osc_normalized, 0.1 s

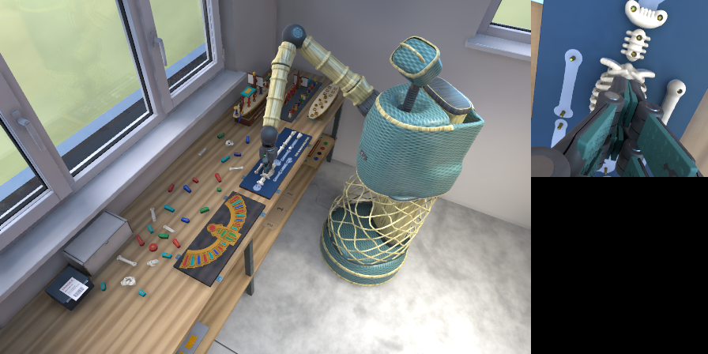R 632 -165 45, 1 -1 -100, 72 -70 1, 0. Base. Camera 995 1053 1348, -19 -65 -73, -96 27 1

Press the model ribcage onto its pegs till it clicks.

[0.000, 0.000, 0.000, 0.000, 0.000, 0.000, 1.00, 0.000, 0.000, 0.000]
